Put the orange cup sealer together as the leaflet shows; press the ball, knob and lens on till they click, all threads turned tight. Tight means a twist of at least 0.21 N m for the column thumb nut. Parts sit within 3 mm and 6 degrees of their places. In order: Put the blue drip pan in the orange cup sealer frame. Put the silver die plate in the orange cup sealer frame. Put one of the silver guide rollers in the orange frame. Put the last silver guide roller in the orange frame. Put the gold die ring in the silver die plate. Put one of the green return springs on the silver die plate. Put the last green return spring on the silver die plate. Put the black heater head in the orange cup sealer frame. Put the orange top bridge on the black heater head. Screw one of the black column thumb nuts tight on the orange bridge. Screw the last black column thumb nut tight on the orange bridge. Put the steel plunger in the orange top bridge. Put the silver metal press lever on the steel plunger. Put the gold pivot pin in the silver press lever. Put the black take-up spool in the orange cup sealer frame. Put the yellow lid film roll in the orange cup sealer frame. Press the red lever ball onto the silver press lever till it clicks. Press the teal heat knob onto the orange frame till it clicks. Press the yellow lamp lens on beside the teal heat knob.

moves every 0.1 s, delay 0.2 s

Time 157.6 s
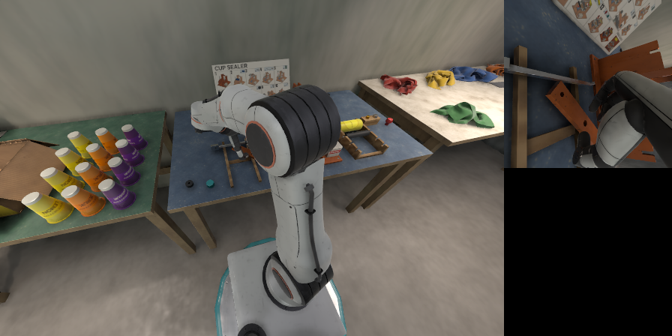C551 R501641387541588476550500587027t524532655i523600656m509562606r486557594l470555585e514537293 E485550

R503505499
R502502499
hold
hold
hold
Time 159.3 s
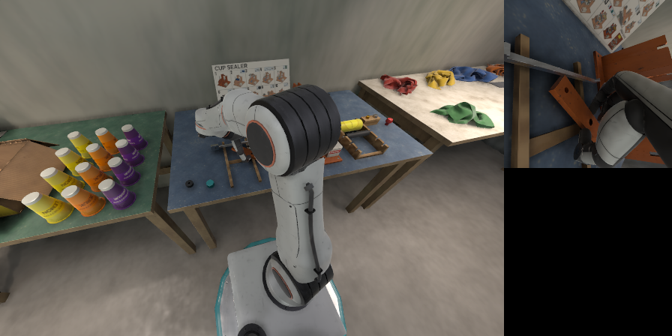C551 R503645387541588477549500587016t524539654i525591655m509561602r486557590l470556581e514537294 E485550

Rm500500496r500500496l501501497
Rm500500496r499501496l500501497
Rm500500496r499501496l500500497
Rt501510496m500500496r500501496l500501497
Rm500501496r500501497l500501497
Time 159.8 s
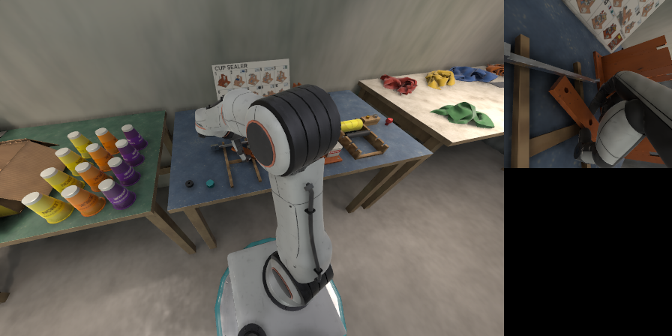C551 R503645387541588477549500587016t524539655i525591656m509562595r486558585l470558576e514537294 E485550

hold
Rm500502498r499502498l500501498
hold
R500498499
R500496498m500500499r500502499
R500489498
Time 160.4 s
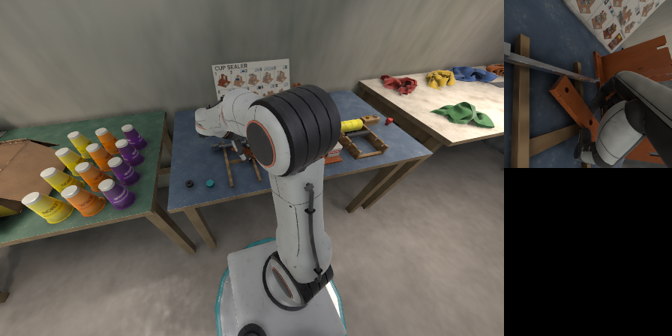C551 R503645387541588477549500587017t524539654i525591656m509564590r486560580l469559572e514537294 E485550

R501481498
R501473497
R502467495
R503460494500498500500
R505455491499496500500
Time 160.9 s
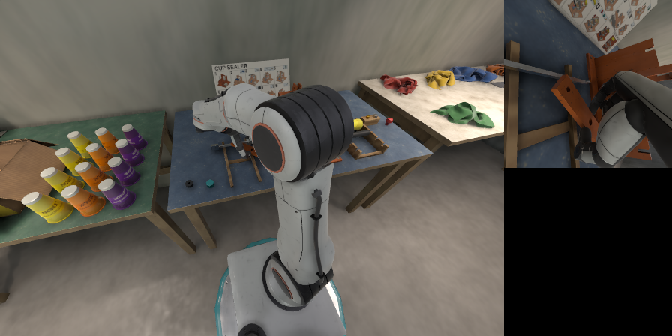C551 R503636385541588478549499587016t524539654i525591656m509564589r486561579l469559572e516536290 E485550

R508451489499494500500
R510448489500491500500
R513445490500489500500
R515447492500488499500
R520449496500486499500
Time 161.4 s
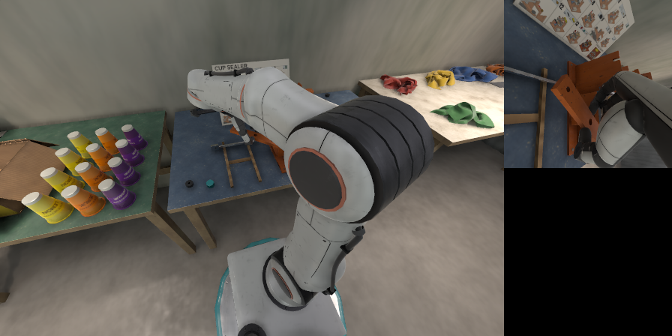C551 R506610381543589483538499593016t524539654i525591656m509564589r486561579l469559572e525532276 E485550

R526452500499485500500
R534458507499484500500
R540465514500483500500
R543475519501484500500
R544482522501485500500
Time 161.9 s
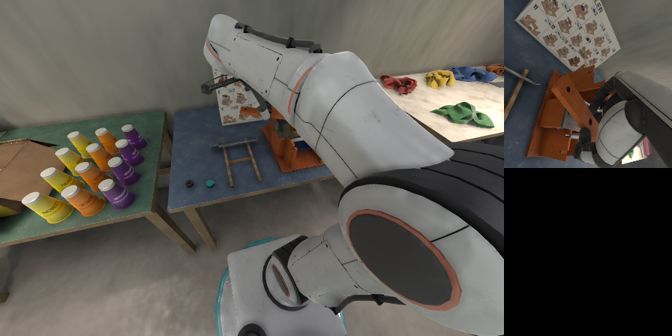C551 R523583383547588496507500600016t524539654i525591656m509564589r486561579l469559572e535532257 E485550

R543489524501487500500
R540493523502489500500
R533496520502492500500
R528497517502494500500
R523500515501495500500
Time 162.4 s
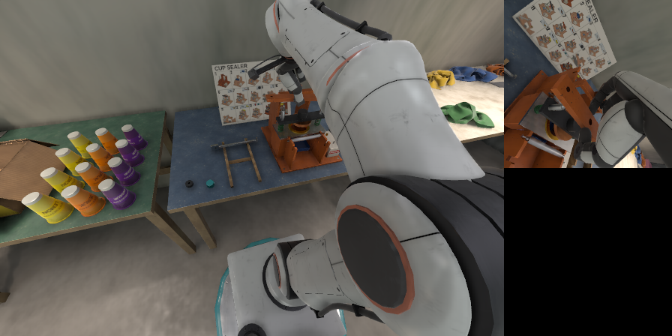C551 R545577396547588508484500599016t524539654i525591656m509564589r486561579l469559572e532532257 E485550

R520500513501496500500
R516505510501497499500
R510510506501498499500
R504514502501499500500
R501514500
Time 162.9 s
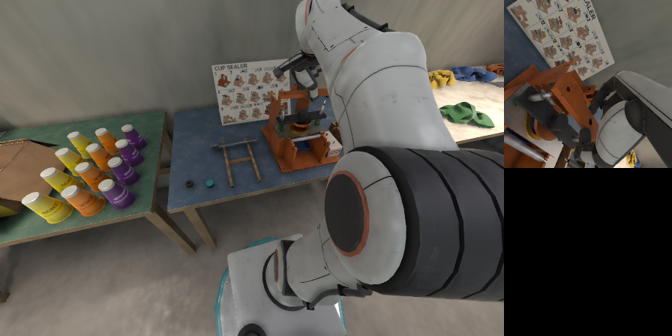C551 R555579403546588511477500597016t524539654i525591656m509564589r486561579l469559572e531532261 E485550

R500510499
hold
hold
hold
R500499500500499500500
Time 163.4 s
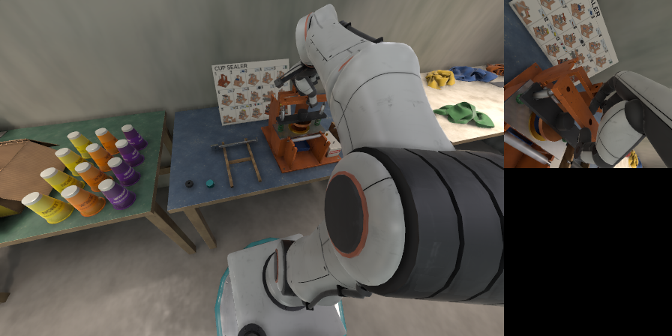C551 R555584403546588512477499597016t524539654i525591656m509564589r486561579l469559572e530532261 E485550

hold
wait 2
R500500500
R500502501501500498500
R499503501502500498500
R499503500501500498500
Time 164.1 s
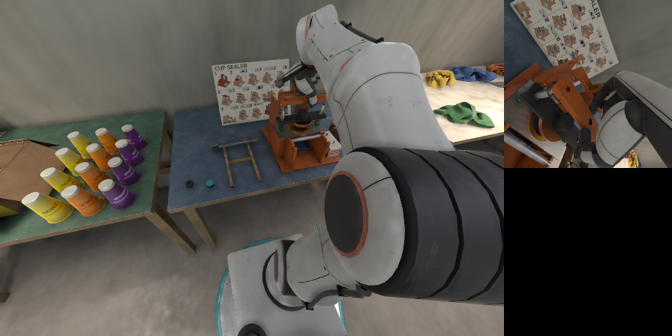C551 R555584403546588513476499597016t524539654i525591656m509564589r486561579l469559572e530532261 E485550

R500503500
R500504500
R500504500
R500503499
R500503499
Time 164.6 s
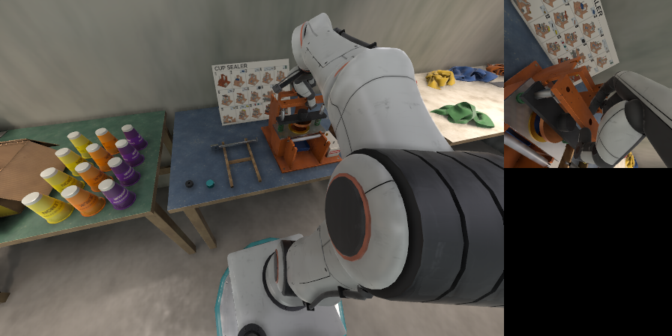C551 R555587404549586514476498597016t524539654i525591656m509564589r486561579l469559572e531532261 E485550

R500503499
R500503500
R500503500
R500503499
R500503499
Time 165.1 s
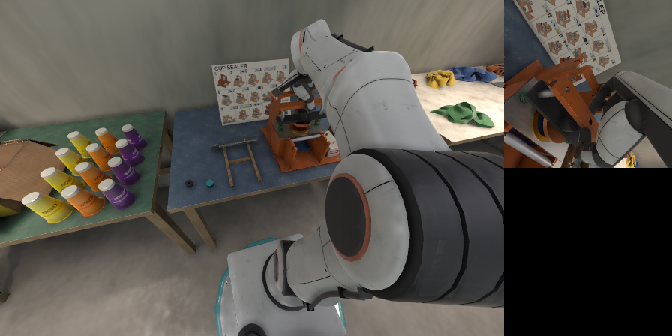C551 R555589404549586514476498597016t524539654i525591656m509564589r486561579l469559572e531532261 E485550

R500503499
R500503499
R500502500
R500500500
hold
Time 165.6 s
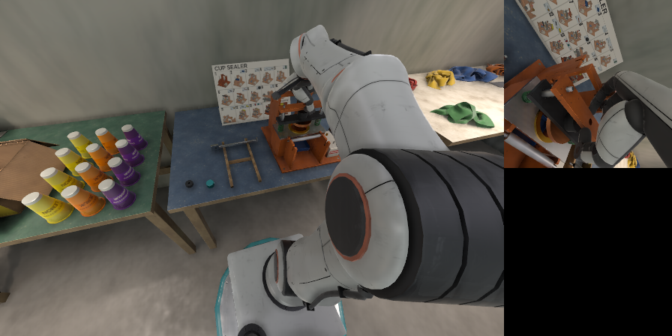C551 R555592404549586514476498597016t524539654i525591656m509564589r486561579l469559572e531532260 E485550

hold
Rt500505499i500494498
Rt500499500i500499500
Ri500501500
Rt500499500i500502500
Rt500498500i500502500
Rt500497500i500503500
Rt500496500i500504500
Rt500499500i500502500
Ri500501500
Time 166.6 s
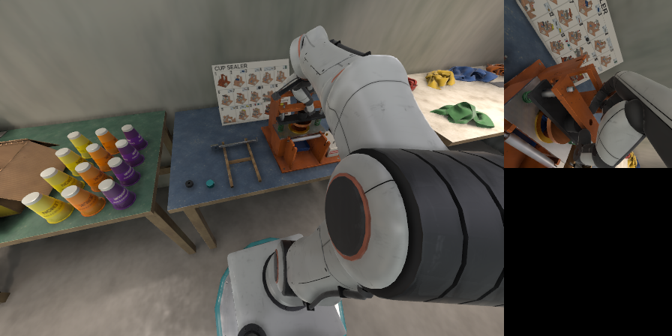C551 R555592404549586514476498597023t524535654i525595657m509564589r486561579l469559572e531532261 E485550

hold
R500497499
R500492499i500500499
R500485500r501500500l499500500
R500480500i500501500m500499507r501499502l499499502
R496475497i499501500m500499508r500499502
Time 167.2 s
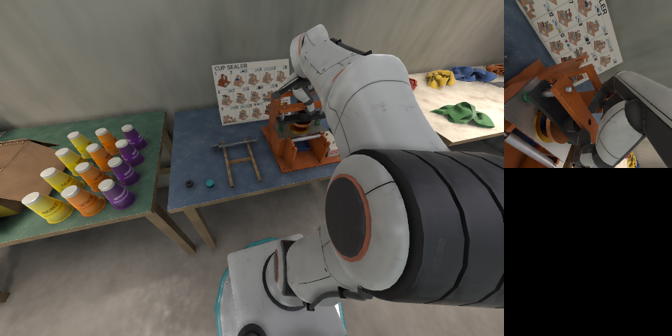C551 R555590404549586514476498597024t524535654i525596656m509564589r486561579l469559572e531532260 E485550

R489468494m500500508r499497509l502498507
R486466493i499501500m500499508r499498506l503496506
R488471493500500500500m500499507l502498507
R493482496m500499505r500500503l500499506
R497491498l500501504
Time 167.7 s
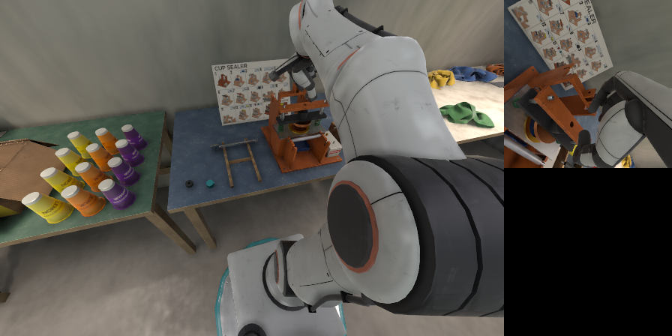C551 R551576402549586514476498597024t524535654i524597656m509562600r486558587l470556578e531532259 E485550

Rm500500501r500500503l500500502
Rr500500503
R500500500m500501501
Rt500500502i500502503
Rt500492512i498512514
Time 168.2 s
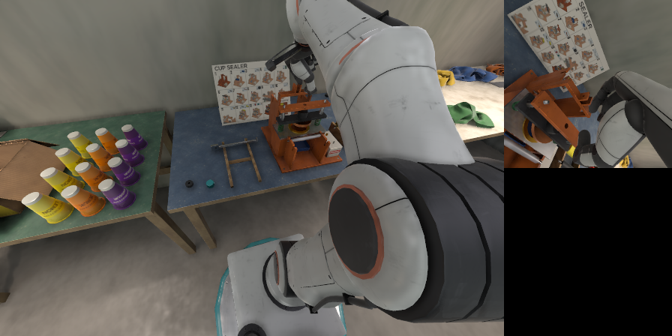C551 R549571401549586514476498597023t524535654i524598656m509561605r486558591l469555584e531532259 E485550

Rt500474521i497530521
Rt501463519i498540515r500499501
Rt498462507i501532504
Rt497477499i501513499r500499501
Rt498489497i501505498
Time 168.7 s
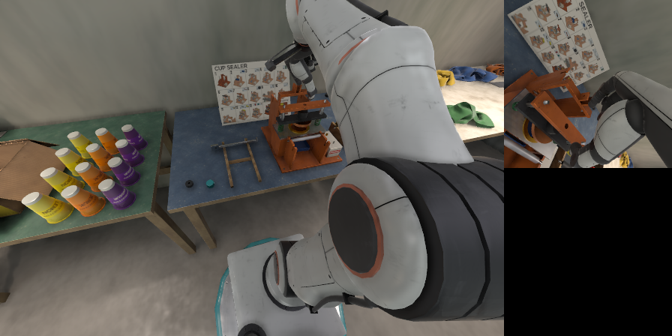C551 R549571401549586514476498597068t524508676i520632678m509562606r486558593l469555584e531532259 E485550

Rt499496499
Ri500503499
hold
hold
hold
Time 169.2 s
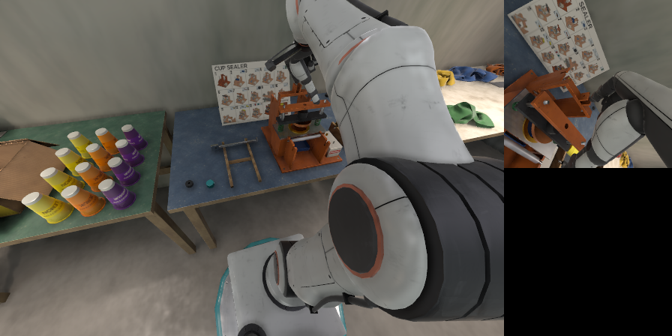C551 R549571401549586514476498597098t521484675i522643678m509562606r486557594l469555584e531532259 E485550

hold
hold
R487501495500498501500t500508502i500497501
R473504489499497502500t500513501i500491501
R461506484498495503500t500515501i500488501
R454509483497493504500t500511500i500488500
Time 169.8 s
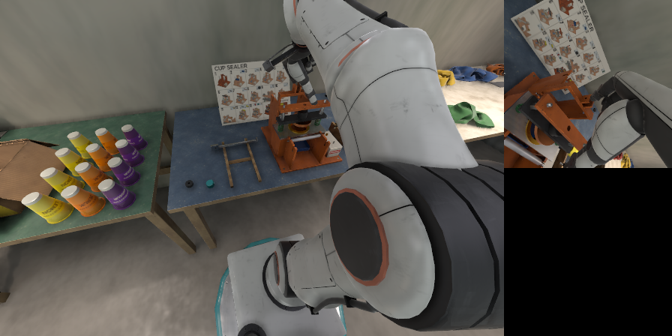C551 R545571399548587515474498597093t522489676i522645677m509562606r486557594l469555584e531532258 E485550

R452512482496492505500t500512500i500489500
R451514481496491506500t500512500i500488500
R452516481495489507500t500512500i500488500
R453517480495489508500t500511500i500489500
R454518480495489508500t500510500i500488500
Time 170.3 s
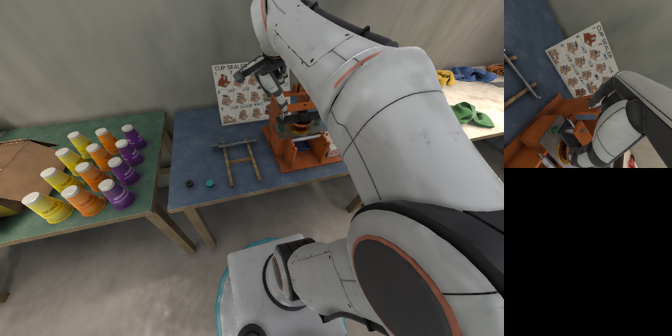C551 R519578390539591516460501592061t522510677i522623678m509562606r486557594l469555584e534533252 E485550

R453519480494488508500t500509500i500488500
R455520480494488508500t500509500i500488500
R456521479494488508500t500509500i500495500
R457522479495488509500t500509500i500495500
R457523478495488509500t500501499i500495499
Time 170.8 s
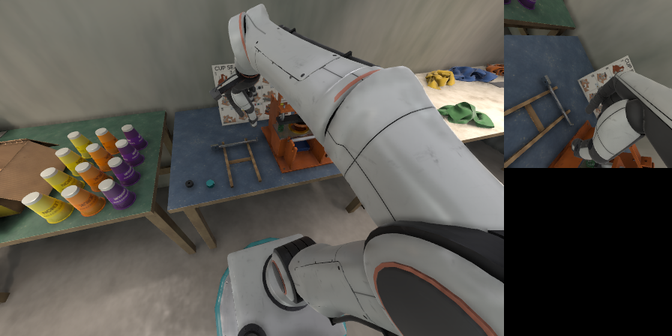C551 R493589379525596514441504581036t522526677i522604678m509562606r486557594l469555584e537533250 E485550

R458524477495489508500t500506499i500488498m500500497r500501497l501501498
R458525477495489508500t499500500i500499500m500499500r499500500l501500500
R459526477495490508500t500507499i500496499m500500499r500500499l501500499
R459527475495491507500t500499501i499504501m500500502r500500502l500500502
R461527475496491507500t501502500i500498500m500500501r500500501l500500501
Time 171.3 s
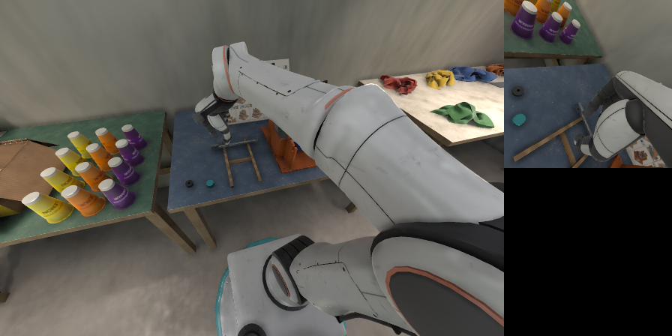C551 R469602367511599509425502566025t521533676i522597677m509561604r486557593l470556583e539533251 E485550

R461528474496491507500t500498501i499503501
R463528473496493506500
R464529473497494505500
R470530477498496504500
R478530482498497504500
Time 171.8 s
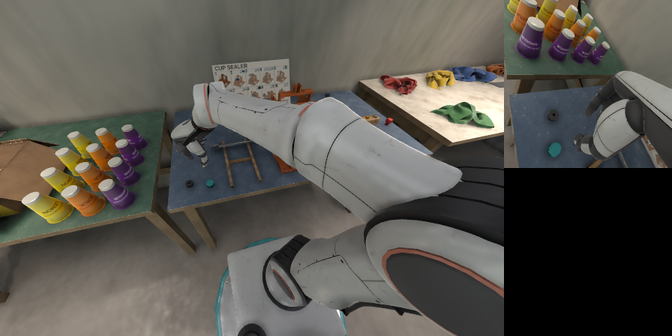C551 R447617352502600503416499554025t521534677i521599678m509562605r486557594l469555584e539533256 E485550

R488526490
R496522496
R500511500
hold
hold
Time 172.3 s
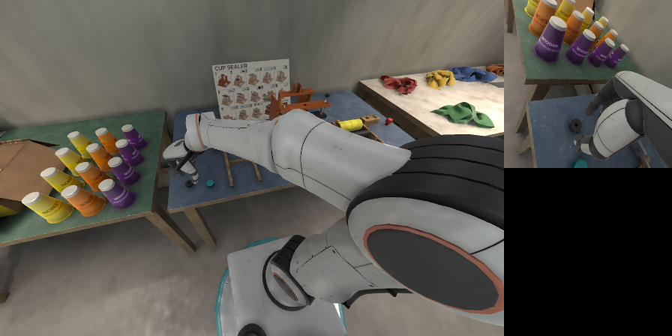C551 R439631346498600501414498551026t521533677i521599678m509562605r486557594l469555584e537532261 E485550

R501500500
R501501500
R499505501
R497510502
R496514502
